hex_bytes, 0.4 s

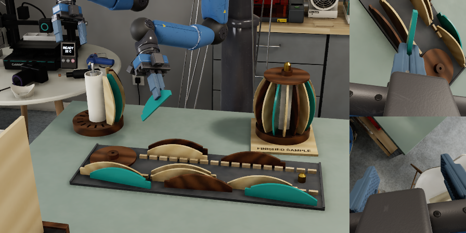R -379 521 1728, 14 85 -51, -66 -31 -69, 94. L -58 570 1329, 23 66 -71, -83 -25 -50, 5. Base. Camera 1593, -1 43 90, 100 2 0

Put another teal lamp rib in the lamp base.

80080080080080080000059A7F04DB5B69EEA22FFD800800800
